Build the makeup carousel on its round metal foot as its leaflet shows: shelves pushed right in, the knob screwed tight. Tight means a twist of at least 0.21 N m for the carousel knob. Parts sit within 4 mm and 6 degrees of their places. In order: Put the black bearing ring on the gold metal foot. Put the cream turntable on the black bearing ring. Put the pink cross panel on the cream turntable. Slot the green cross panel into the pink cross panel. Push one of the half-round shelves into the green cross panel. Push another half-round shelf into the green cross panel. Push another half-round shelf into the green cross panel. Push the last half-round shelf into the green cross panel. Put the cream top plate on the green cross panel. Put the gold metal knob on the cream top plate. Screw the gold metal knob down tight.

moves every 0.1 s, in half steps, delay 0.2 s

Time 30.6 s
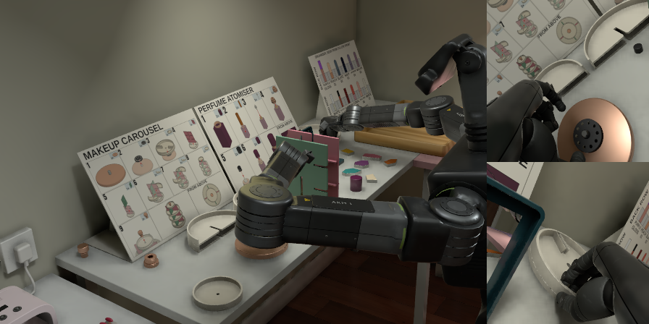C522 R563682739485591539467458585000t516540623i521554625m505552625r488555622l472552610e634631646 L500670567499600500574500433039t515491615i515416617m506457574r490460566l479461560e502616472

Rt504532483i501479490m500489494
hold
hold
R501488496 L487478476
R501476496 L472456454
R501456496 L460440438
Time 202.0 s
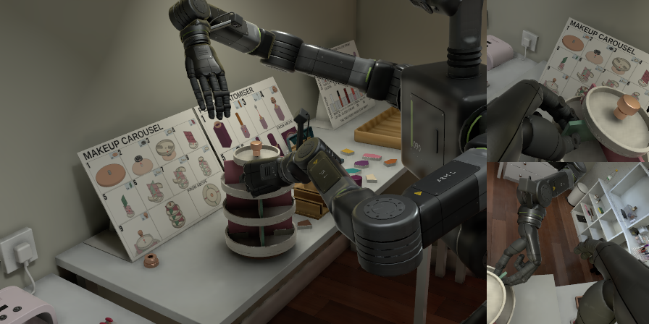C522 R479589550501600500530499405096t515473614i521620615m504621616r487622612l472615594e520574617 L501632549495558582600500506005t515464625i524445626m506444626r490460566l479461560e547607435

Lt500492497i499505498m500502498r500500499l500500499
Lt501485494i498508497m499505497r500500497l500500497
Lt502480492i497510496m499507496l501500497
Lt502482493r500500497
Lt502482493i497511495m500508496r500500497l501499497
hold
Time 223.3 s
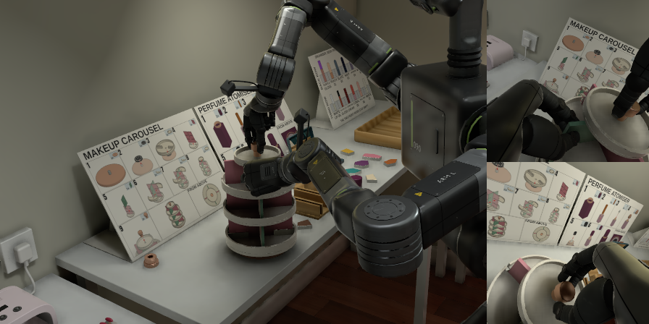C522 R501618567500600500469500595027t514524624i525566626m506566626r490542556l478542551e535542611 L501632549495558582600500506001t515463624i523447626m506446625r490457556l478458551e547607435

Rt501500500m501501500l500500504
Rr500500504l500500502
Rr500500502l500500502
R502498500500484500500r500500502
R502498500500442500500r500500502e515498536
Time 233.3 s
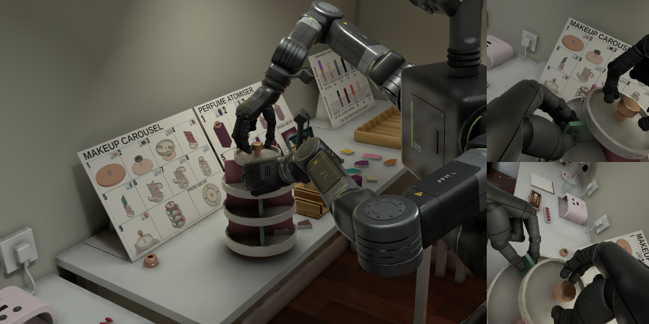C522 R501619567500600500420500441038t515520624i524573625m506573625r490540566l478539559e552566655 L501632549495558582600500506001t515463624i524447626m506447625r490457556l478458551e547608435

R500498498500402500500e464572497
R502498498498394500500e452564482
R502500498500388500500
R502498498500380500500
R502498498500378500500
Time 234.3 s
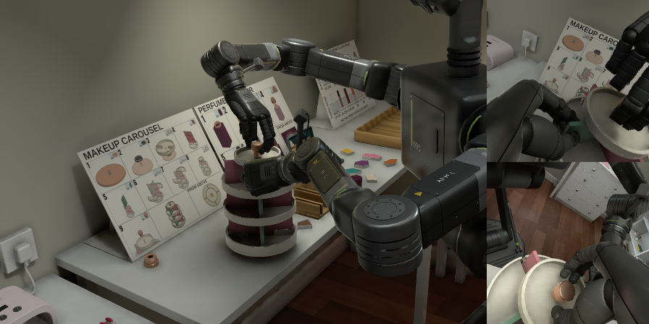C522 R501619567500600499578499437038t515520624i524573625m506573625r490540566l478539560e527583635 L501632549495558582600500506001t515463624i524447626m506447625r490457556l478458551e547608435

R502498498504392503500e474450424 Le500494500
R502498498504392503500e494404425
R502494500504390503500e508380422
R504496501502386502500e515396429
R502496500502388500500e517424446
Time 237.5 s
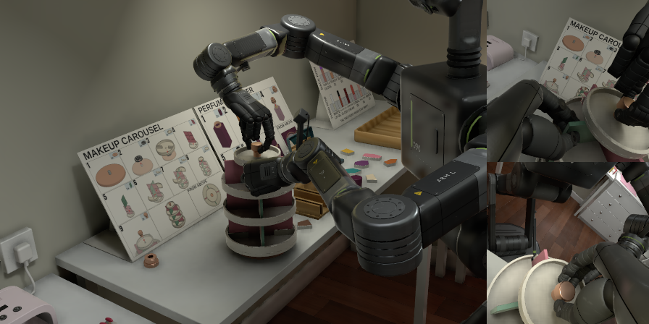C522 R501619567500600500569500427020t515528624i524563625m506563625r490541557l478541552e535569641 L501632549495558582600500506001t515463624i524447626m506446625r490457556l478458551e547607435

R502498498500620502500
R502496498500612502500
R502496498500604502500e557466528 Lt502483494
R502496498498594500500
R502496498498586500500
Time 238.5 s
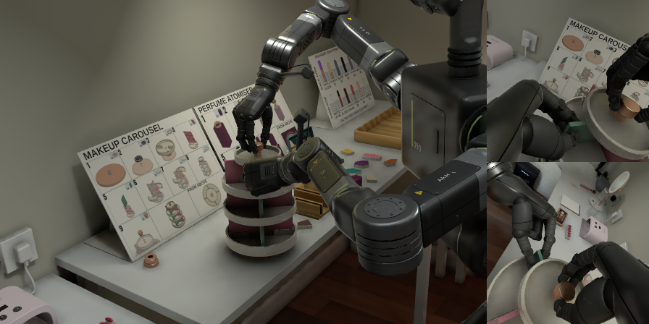C522 R501619568500600500420500440020t515528624i524563625m506563625r490543556l478542551e554558652 L501632549495558582600500506001t515463624i524447626m506447625r490457556l478458551e547607435

R503496496500610500500
R503496496500620500500
R503496496500624500500e451430379
R502496498500624498500
R502496498500622498500e463458380
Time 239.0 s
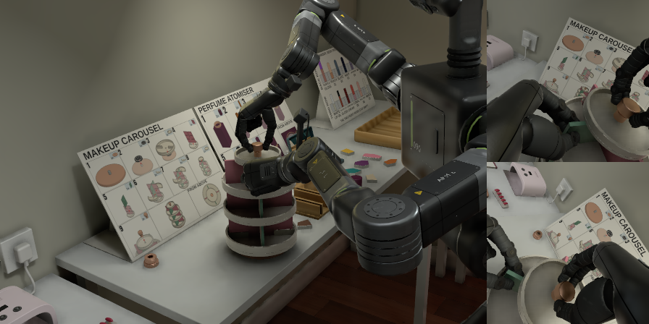C522 R501619568500600499403500522020t514528624i524563625m506563625r490543556l478542551e542549634 L501632549495558582600500506001t515463624i524447626m506447625r490457556l478458551e547607435

R502498498500624498500
R502496498502614500500e477478402
R502496498500574498500
R502496498500534498500
hold
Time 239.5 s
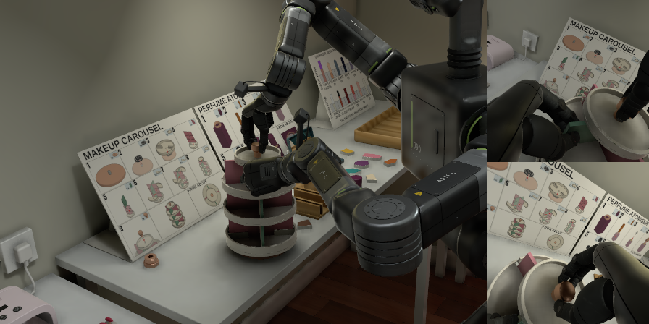C522 R501619567499600500462499593020t514528624i524563625m506563625r490543556l478542551e536542611 L501632549495558582600500506001t515463624i524447626m506447625r490457556l478458551e547607435

hold
hold
Rt502515496i499492498m500493497
Rt501506499i500497499m500497499
R502498500t500499500i500501500m500501500
Rt500499500m500501500
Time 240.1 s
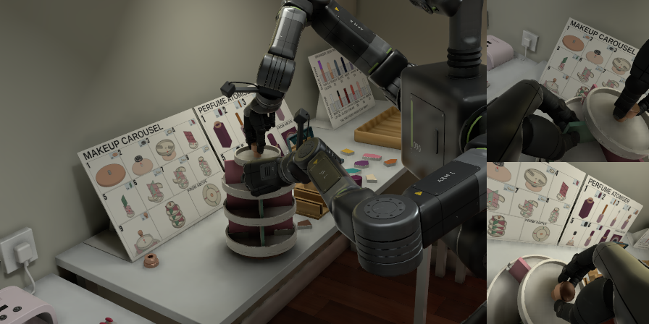C522 R501619567500600500469500595022t514527624i524564626m506564626r490543556l478542551e535542610 L501632549495558582600500506001t515463624i524447626m506447625r490457556l478458551e547607435

Rt500498500i499502500m500502500
Rt500498500i500502500m500502500
Rt500495500i500506500m500506500r500499501l500500501
Rt501494500i500507500m500507500r500498504l500498504
Rt501496500l500499503
Rr500499506l501499504
Rl501500502
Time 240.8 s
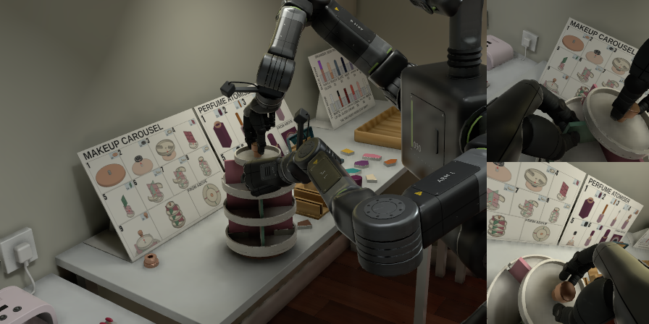C522 R501619567500600500469500595036t514521624i524571626m506572626r490541558l478541553e535542610 L501632549495558582600500506001t515463624i524447626m506447625r490457556l478458551e547607435

Rr500500504l501498504
hold
Rr500500502l501499503
R502498498500496502500r500500502
R502498500500460502500e513494522
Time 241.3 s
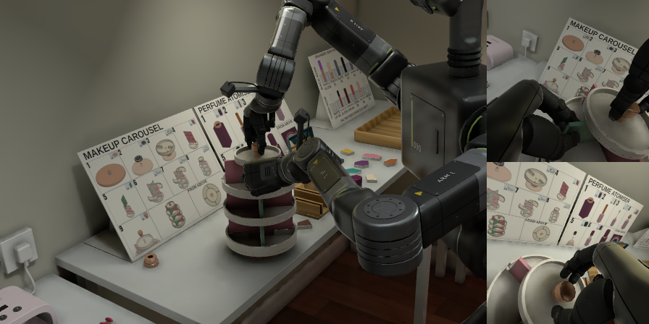C522 R501619567500600500469500595038t515520624i524573626m506573626r490541564l478539558e535542610 L501632549495558582600500506001t515463624i524447626m506447625r490457556l478458551e547607435

R502498500500416500500
R504496503500386500500r500499500
R504496501500378500500e534526607
R502496500500378502500
R502498500500378502500e543556621
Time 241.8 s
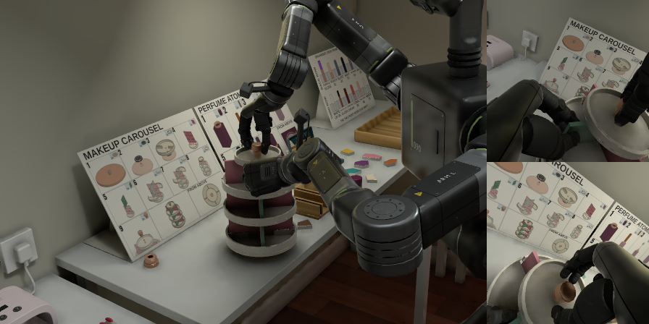C522 R501619567500600500425500566038t515520624i524573626m506573626r490540566l479539559e540544625 L501632549495558582600500506001t515463624i524447626m506447625r490457556l478458551e547607435

R502498500500380500500
R502498500500382500500
R502498500498390500500e539576584
R502498498498398502500
R500496498498406502500e514566544
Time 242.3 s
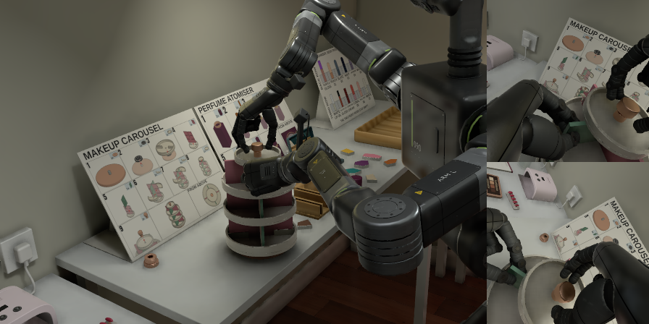C522 R501619567500600501404501472038t515520624i524573626m506573626r490540566l479539559e550560650 L501632549495558582600500506001t515463624i524447626m506447625r490457556l478458551e547607435

R500498498498406500500e494576529
R500498500500406500500e480578516
R502500500500402500500e466578500
R502498498500396500500e454566484
R502498498500388498500
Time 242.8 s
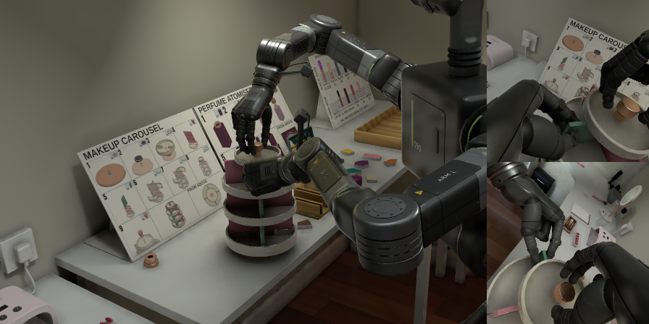C522 R501619567500600501452500412038t515520624i524573626m506573626r490540566l479539559e548576656 L501632549495558582600500506001t515463624i524447626m506447625r490457556l478458551e547607435

R500498498500382500500
R503498496500378500500e432508435
R503498496500376500500
R503498496500376500500e429496412
R502498498500376500500e436488407
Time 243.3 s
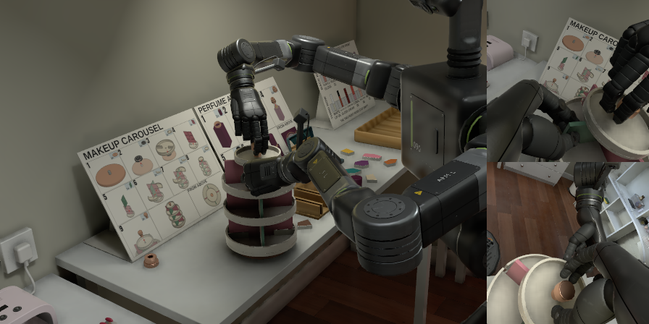C522 R501619568500600500543500410038t515520624i524573626m506573626r490540566l479539559e534583644 L501632549495558582600500506001t515463624i524447626m506447625r490457556l478458551e547607435

R502498498502380500500
R502496498502386502500e455484413
R502500498504392503500e470464423 Le500498500
R502498500504394503500e490416426
R502498500504392503500e504390424
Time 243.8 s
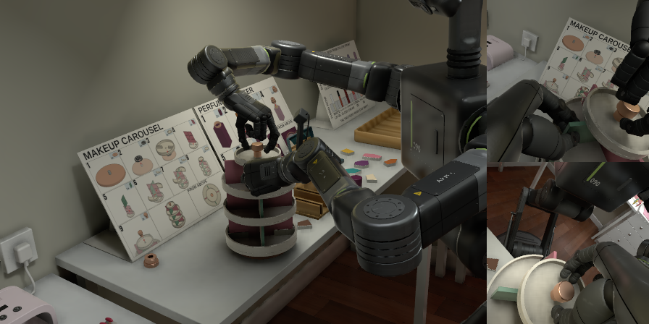C522 R501619567500600498599499485038t515520624i524573626m506573626r490540566l479539559e522579625 L501632549495558582600500506001t515463624i524447626m506447625r490457556l478458551e547607435

R502494500502386502500e514392427
R502496500502382500500e518418442 Li497512495m500506497
R502496500502414500500
R502498500502458500500
hold
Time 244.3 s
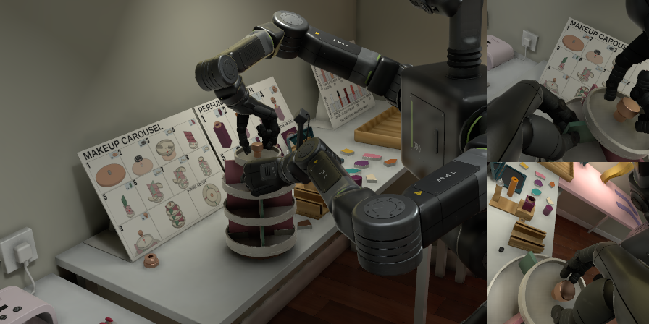C522 R501619567500600500572500569038t515520624i524573626m506573626r490540566l479539559e524559611 L501632549495558582600500506001t515463624i524447626m506447625r490457556l478458551e547607435

hold
hold
Rt500504500i500494499m500494499
Rt500505500
Ri500495500m500494500
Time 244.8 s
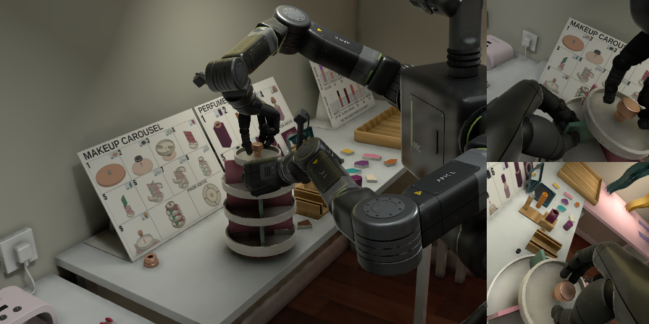C522 R501619567500600500565500576036t515521624i524572625m506572626r490540566l479539559e524559610 L501632549495558582600500506001t515463624i524448626m506447625r490457556l478458551e547607435

Rt500504500i500497500m500495500
Rt500504500i500496500m500495500
Rt500504500i500496500m500497500
Rt500504500i500496500m500500499
Rt500505499i499499500m500497499
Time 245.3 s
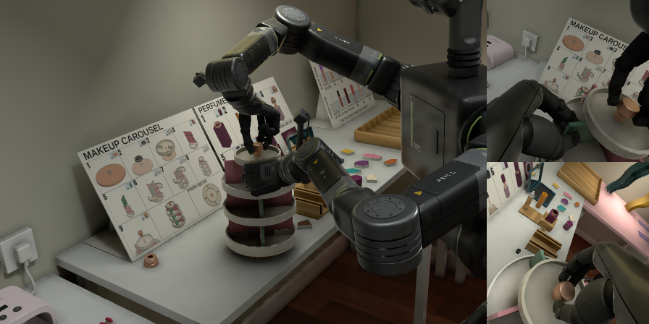C522 R501619567500600500565500576023t515527625i524565626m506565626r490540566l479539559e524559610 L501632549495558582600500506001t515463624i524448626m506447625r490457556l478458551e547607435

Rt501512496i499496498m500493497r500500497l500500498
Rt501512496i499495498
R502498500500516500500t501513496i499493498m500492497r500500497l501500497e502496500
R502498500498558500500t501512497r500500497l501501497
R502498500498598500500e503506523
R502498500500620500500r500500497l500500498e509506538
R502498500500622500500t502513497m499492498r500501497l500500498
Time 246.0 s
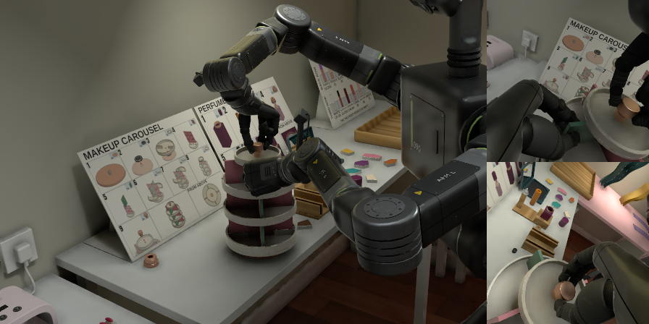C522 R501619567500600500581500559021t514529624i524564625m507564625r490540562l479539555e524560612 L501632549495558582600500506001t515463624i524448626m506447625r490457556l478458551e547607435

R502498500500622500500t502515496i499493498m499491497l500500498e518522575
R502498500498622500500t502516496i499492498r500501498l500501498e524538594
R502498500498622500500t502518495i499491498m500490497r500501498e531550603
R502498500498622500500l500501499e544552609
R504498501500622500500t502516496i499492498m500491497r500501499l500501499
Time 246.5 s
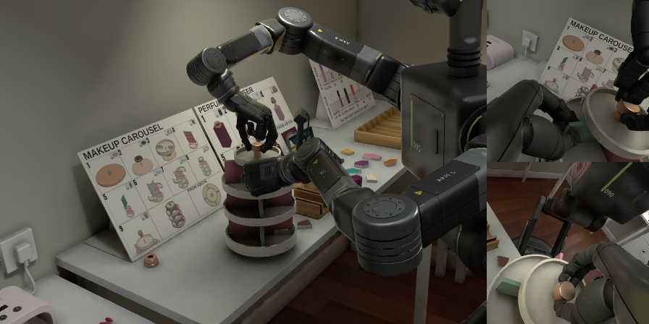C522 R501619567500600500593500464020t515529624i524564625m506564625r490541558l478540552e529565630 L501632549495558582600500506001t515463624i524448626m506447625r490457556l478458551e547607435

R502498500500622500500t502517495r500501499
R502498498500622500500t502518494i498492497m499491496l500501499e575492576
R502498498500620500500r500501499
R504498499500612502500
R502498498498604502500e559468530
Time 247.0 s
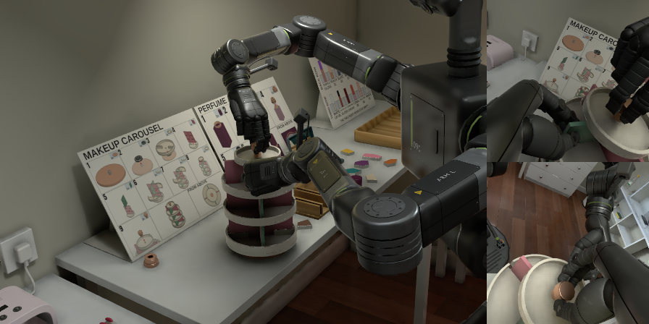C522 R501619568500600500518500402020t515529624i524564625m506563625r490542556l478542551e544568650 L501632549495558582600500506001t515463624i524448626m506447625r490457556l478458551e547607435

R503496496498598502500
R503496496500590500500
R503496496500584500500e519460490
R502498498500584500500e502480488
R502498498500586500500e484496486
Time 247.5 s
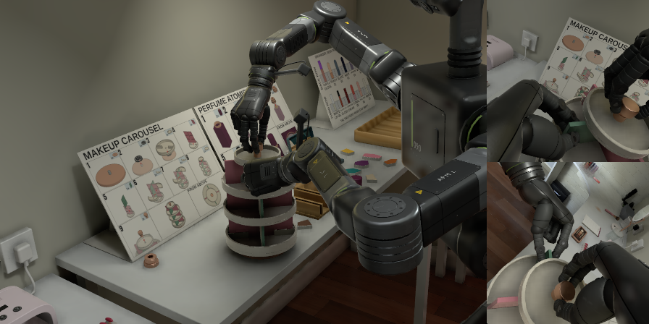C522 R501619568500600500441500419020t515529624i523564625m506563625r490543556l478542551e555559653 L501632549495558582600500506001t515463624i524448626m506447625r490457556l478458551e547607435

R502496498500590500500e465500475
R500496498500600500500e451488455
R500496498500610500500
R501498496500618500500
R503496496500622500500e451430381
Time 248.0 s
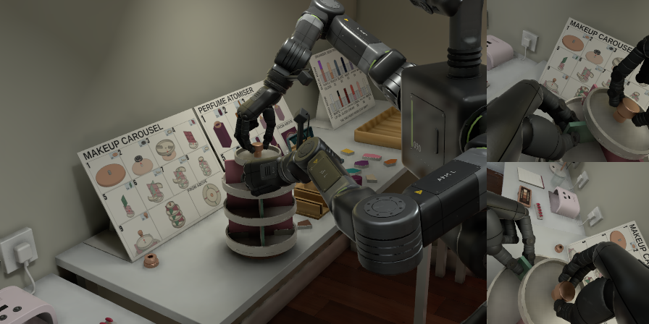C522 R501619568500600500402500481020t515529624i523564625m506563625r490543556l478542551e547556645 L501632550495558582600500506001t515463624i524448626m506447625r490457556l478458551e547607435

R502496498502624500500
R502496498502624498500e462454378
R502496498500624498500
R502496498500618498500e477478400
R502496498502580498500
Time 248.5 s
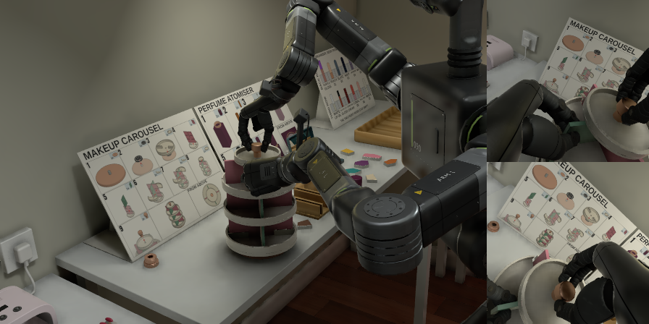C522 R501619567500600499431500572020t514529624i523564625m505563625r490543556l478542551e537544619 L501632549495558582600500506001t515463624i524448626m506447625r490457556l478458551e547607435

hold
R504496501500508500500
Rt507518495m500490496
hold
hold
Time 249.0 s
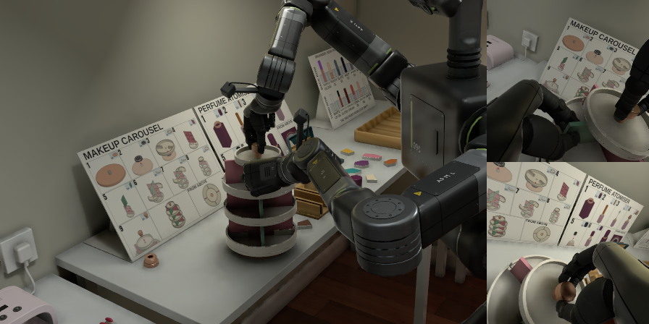C522 R501619567500600500469500595020t512529624i523563625m506564625r490543556l478542551e536542610 L501632549495558582600500506001t515463624i524448626m506447625r490457556l478458551e547607435

hold
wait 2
R500496500500502500500
Rt508518495i499492498
hold
hold
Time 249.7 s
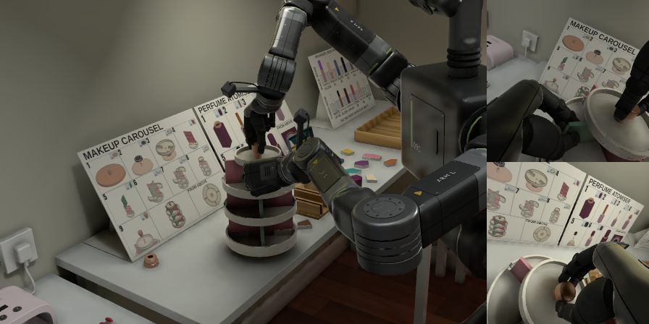C522 R501619567500600500469500595020t512529624i523563625m506564625r490543556l478542551e535542610 L501632549495558582600500506001t515463624i524447626m506447625r490457556l478458551e547607435

Rt504509498i499496499m500495498
Rt499500500i499500500m500499500
Rt500499500i500501500m500501500
R504498501t500499500i500502500m500502500
Rt501499500i500502500m500502500
Rt501498500i500503500m500503500
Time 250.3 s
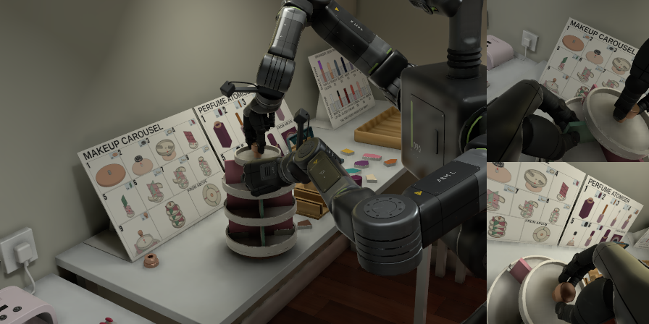C522 R501619567500600500470500595024t512526624i524565625m506566626r490543556l478542551e535542610 L501632549495558582600500506001t515463624i524448626m506447625r490457556l478458551e547607435

Rt502493500i500507500m500507500r500500503l500499503
Rt502495500r500499504
Rr500498507l501498506
R502498498i500502500l500499503
Rt501500500r499500503l500500503
Rr500500502l500500502
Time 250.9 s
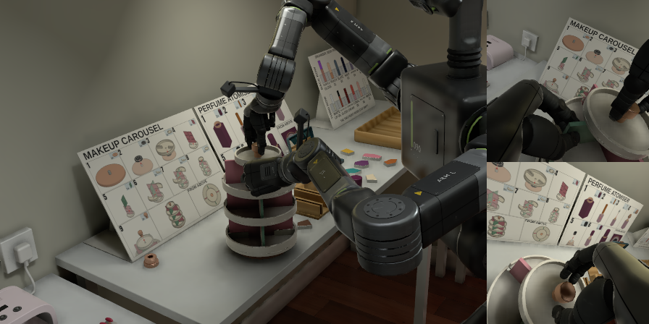C522 R501619567500600500470500595037t514521624i524572625m506573626r490541562l478540556e535542610 L501632549495558582600500506001t515463624i524448626m506447625r490457556l478458551e547607435

R502498500500476500500r500500502
R502498500500432500500e516498546
R502498502500396500500r500500502l501500501
R504496503500380500500
R504498501500378500500e538536614
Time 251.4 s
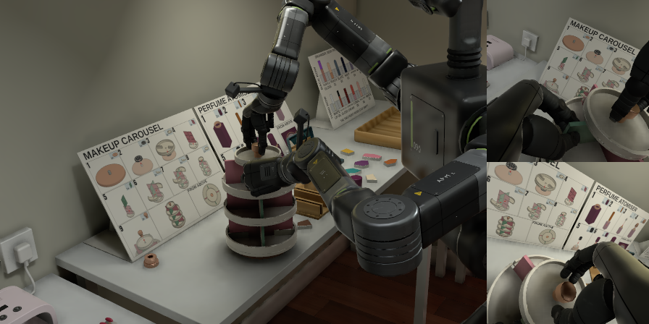C522 R501619567500600500445500584038t515521624i524573625m506573626r490541565l478540558e538542618 L501632549495558582600500506001t515463624i524448626m506447625r490457556l478458551e547607435

R502498500500378502500l500499501
R502496500500380502500e547564619
R502496500500380500500
R502496500500386500500
R502498500498396500500e535568571
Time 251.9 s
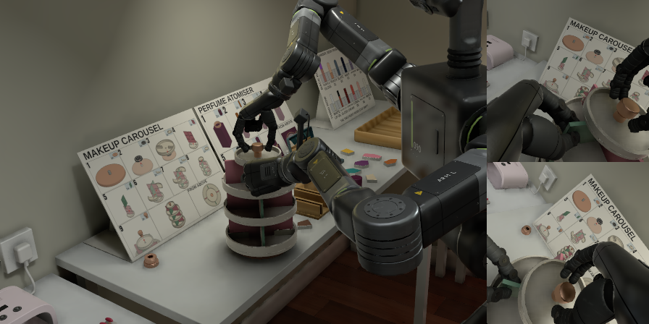C522 R501619567500600500400500499038t515521624i524573625m506573626r490541566l478539560e547555645 L501632549495558582600500506001t515463624i524448626m506447625r490457556l478458551e547607435

R500498498498402502500
R500498498498406500500e506564535
R500498498498406500500e487576522
R500498500498404500500e473580509
R502498498500398500500e459574493
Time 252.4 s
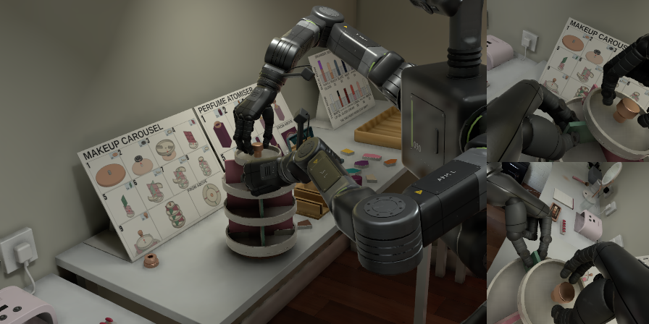C522 R501619567500600501435500424038t515521624i524573625m506573626r490541566l478539560e551571656 L501632549495558582600500506001t515463624i524448626m506447625r490457556l478458551e547607435

R502498498500392500500
R502498498500384500500
R503498496500380500500
R503498496500376500500
R503498496500376500500e426506416
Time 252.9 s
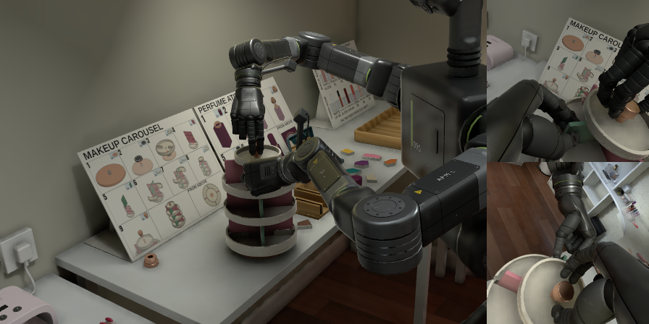C522 R501619568500600500516500401038t515521624i524573625m506573626r490541566l478539560e538582649 L501632550495558582600500506001t515463624i524448626m506447625r490457556l478458551e547607435

R502498498502376500500e433492409
R502498498502378500500e443482408
R502496498502384502500
R504500499502392502500e462478420
R504500499504394503500e481440427
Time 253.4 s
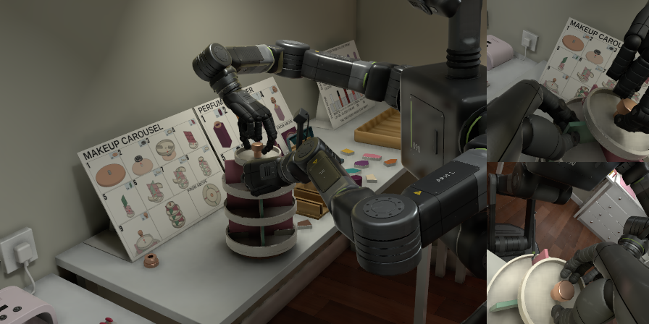C522 R501619567500600499592499461038t515521624i524573625m506573626r490541566l478539560e524581630 L501632549495558581600500506001t515463624i524448626m506447625r490457556l478458551e547606435

R502498498504392503500e498396423
R500494500504388503500e512382423
R502494500502384500500e517404434
R502496500502400500500e514440455
R502498500502440500500
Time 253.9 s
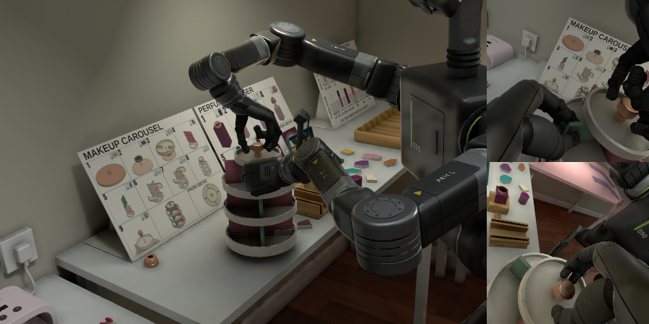C522 R501619567500600499588501548038t515521624i524573625m506573626r490541566l478539560e523562613 L501632549495558582600500506001t515463624i524448626m506447625r490457556l478458551e547607435

R502500502500478500500
hold
R502498500
hold
Rt500504500i500497500m500495499
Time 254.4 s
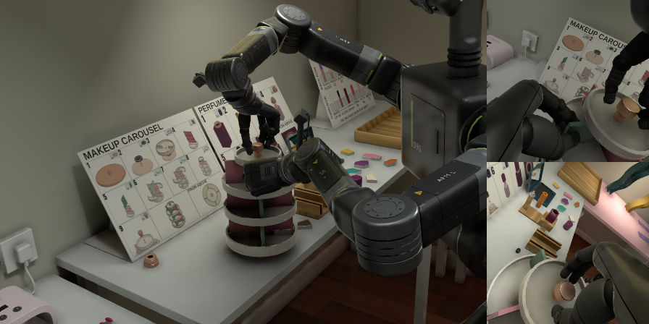C522 R501619567500600500565500576038t515521624i524573625m506573626r490541566l478539560e524559610 L501632549495558582600500506001t515463624i524448626m506447625r490457556l478458551e547607435

Rt500505500i500495500m500494499
hold
Rt500504500i500495500m500496500
Rt500504500i500495500m500496500
Ri500495500m500496500
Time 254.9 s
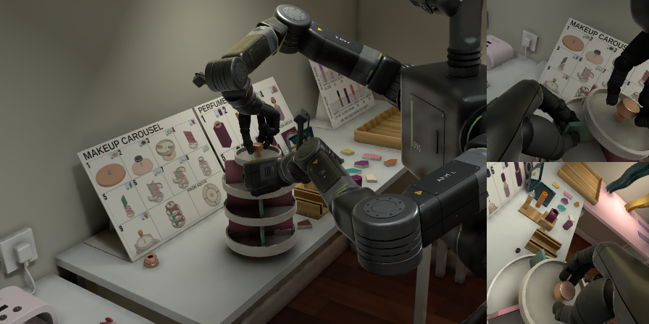C522 R501619567500600500565500576027t515526624i524568625m506567625r490541566l478539560e524559610 L501632549495558582600500506001t515463624i524448626m506447625r490457556l478458551e547607435

Rt500504500i500499500m500501500
Rt501509498i499496499m500496499r500500499
Rt502523492i498489496m500489495r500500497l501501498
Rt504534485i497482493m499482492
R502498500500504500500t504534484i498481493r500500497l501500497
R502498500500518500500t504534484i498481493m499482492r500500497l500500498
R502498500500534500500r500500497l500500498
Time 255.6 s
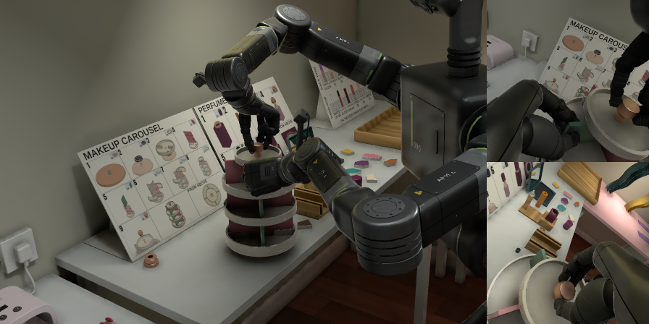C522 R501619567500600500565500576019t515531624i523564625m505565625r490541564l479540558e524559610 L501632549495558582600500506001t515463624i524448626m506447625r490457556l478458551e547607435

R502498500500542502500t504533485r500500497l500500498e501500504
R502498500500544500500t506533485r500500497l501501498
R502498500500544500500
R502498498500544500500t509533485r500501497l500501498
R502498500500544502500e502500512 Lt503483493i498511495m499507496
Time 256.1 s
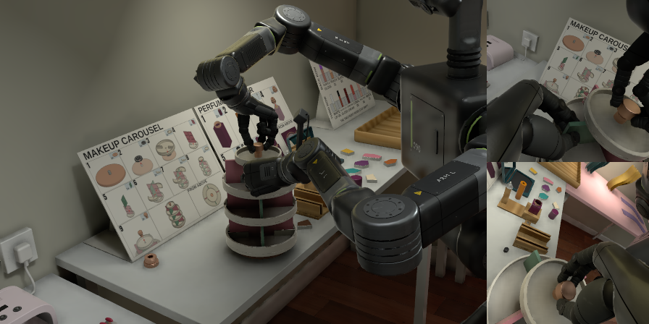C522 R501619567500600500584500554018t511531623i525563625m505565625r490541559l479540554e524559612 L501632549495558582600500506001t515463624i524448626m507447625r490457556l478458551e547607435

R502498500500544500500
R502498498500544500500t510533485m500481492r499501499l500501498
R502498498500544500500
R502498498500544502500t512533484m500480491r500501499e509498521
R502498498498544502500
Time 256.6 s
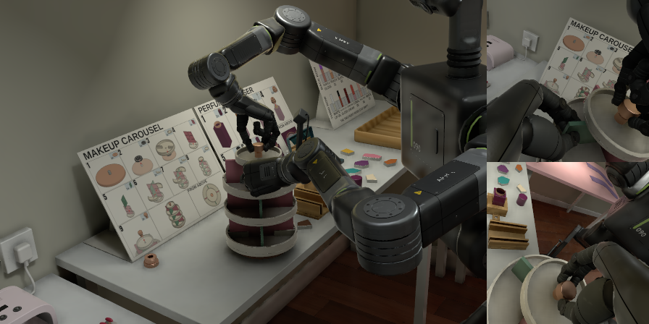C522 R501619567500600500598500522017t510532623i525563625m505565625r490542557l478541552e525560616 L501632549495558581600500506001t515463624i526448626m506446625r490457556l478458551e547607435

R502498498498544502500
R502498500498546500500t514533485i495481493e506516535
R500498498500546500500
R500498498500540500500e506520533 Lt503484494
R500498498500526502500t516533485r499501500
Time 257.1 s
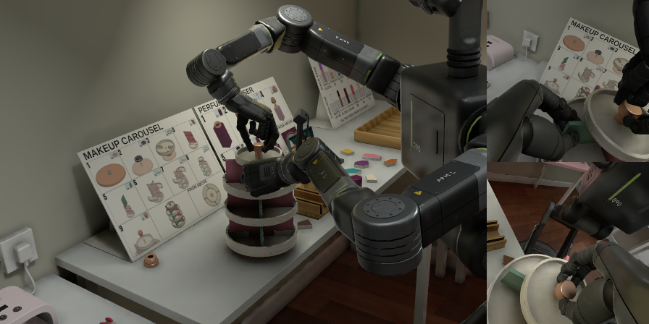C522 R501619567501600500599499486017t509532623i526562625m504565625r490542556l478542551e527561623 L501632549495558581600500506001t515462624i526448626m506446625r490457556l478458551e547607435

hold
Rt518533484i495481492
hold
Rt515530488i495482493m501482492 Lt503486496i496510496
Rt508514496i497492498m501491497 Lt501494498i498505498m500503498
Rt499500500i499500500m499500500 Lt500500499i501500500m500499500
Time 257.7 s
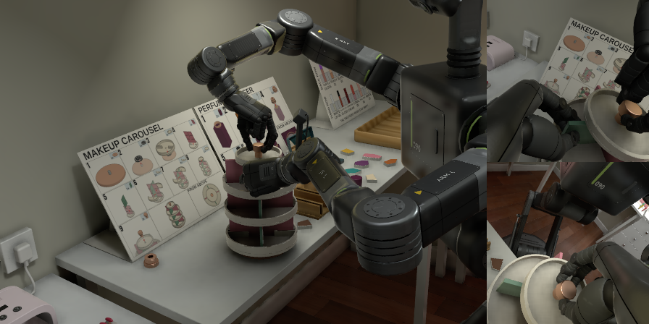C522 R501619568501600500596499472016t509532623i527562625m504565625r490543556l478542551e528563625 L501632549495558581600500506001t515462624i526447626m506446625r490457556l478458551e547607435

Rt500499500i500501500m499501500 Lt500501500i501499500
Rt500499500i500502500m499501500 Lt500502500i500499500m500499500
R502498498t501499500i500502500m500502500 Lt500502500i499498499m500498500
Rt501497500i499503500m500504500 Lt500504500i500497499m500496500
Rt504489500i500510499m501509499r500498503l500498504 Lt500509500i499487499m500490500r500502503l501502502
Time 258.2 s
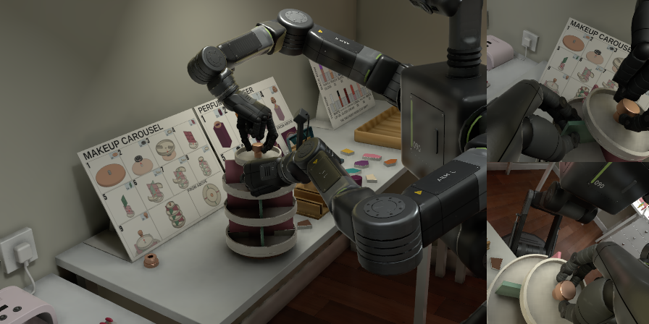C522 R501619567500600500596500471021t508530623i527565625m504568626r490543556l478542551e528563625 L501632549495558582600500506005t515464624i526445626m506444625r490457556l478458551e547607435

Rt505487501i497514500m501511500r500499503l500499503 Li499486499m500490500r500501503l500501503
Ri498510500m501507500r500498506l501498506 Li498491500r500502506l500502506
Rt503495500i498504500m501502500l501499504 Li499498500m500498500r500501505
Rt502498500i499500500r500500502l500500503 Li499501501r500500504l500500503
Rr500500502l500500502 Lr500500502l501500502
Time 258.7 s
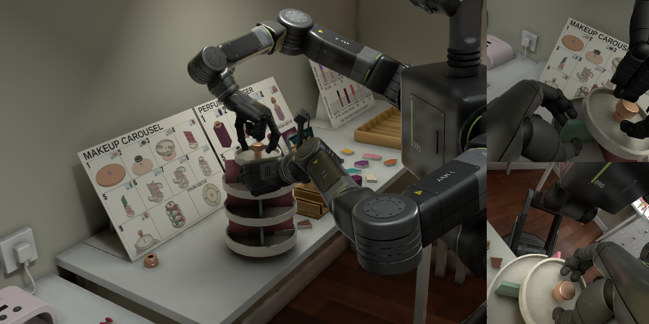C522 R501619567500600500596500471047t513517624i524578625m505579625r490541561l478540556e528563625 L501632549495558582600500506026t515473624i524431625m506433625r490459561l478460556e547607435

Rr500500502 Lr500500502
Lt500500501
R502488498r500500502l501500501 Lr500500502l500500501
R502476498
R502464498 L503492492
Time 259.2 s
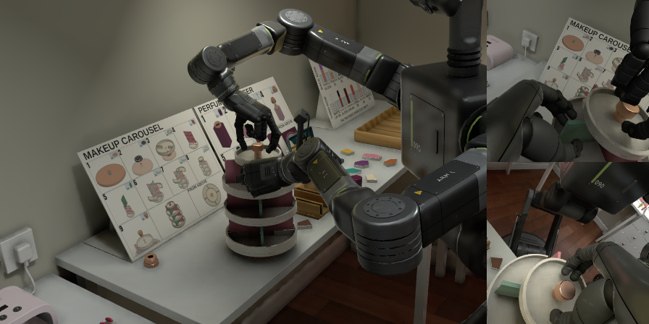C522 R501619567500600500596500471048t515516624i524578625m506578625r490541565l478539559e528563625 L501632549495558582600500506026t515474625i524432626m506433625r490459565l479461559e547607435

R504462503r500499501 L505484480
R507460521 L504478472
R512462548 L504478470
R517464571e534494551 L505472460
R517466583e539494556 L505460446
